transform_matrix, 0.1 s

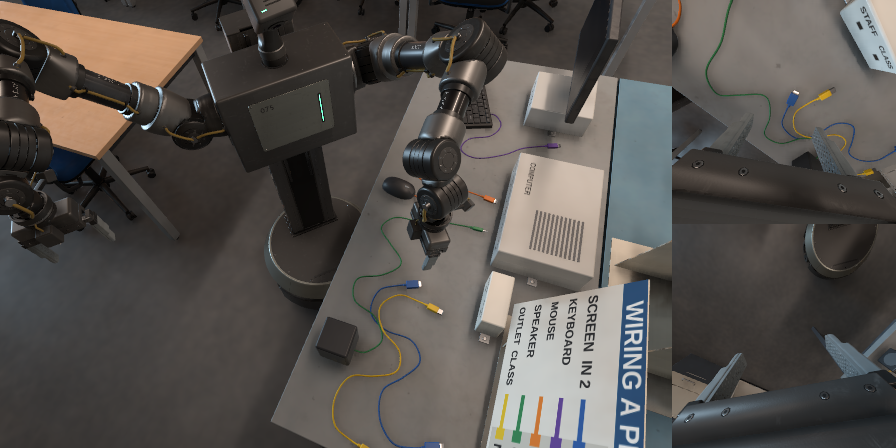R 349 -540 1176, 0 0 -100, 0 100 0, 110. L 578 147 1014, -3 -12 -99, 98 -18 0, 82. Base. Camera 951 -128 1868, -52 12 -85, 37 92 -10
right matrix: -1.000 0.000 0.000 0.349 0.000 1.000 0.001 -0.540 0.000 0.001 -1.000 1.176; gripper: 0.110
left matrix: 0.177 0.984 -0.026 0.578 0.977 -0.179 -0.117 0.147 -0.119 -0.005 -0.993 1.014; gripper: 0.082
base: 0.000 0.000 0.000

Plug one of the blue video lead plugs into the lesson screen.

right matrix: -1.000 0.000 0.000 0.349 0.000 1.000 0.000 -0.540 0.000 0.000 -1.000 1.176
left matrix: 0.592 0.801 -0.089 0.577 0.792 -0.599 -0.116 0.140 -0.146 -0.002 -0.989 1.005; gripper: 0.074
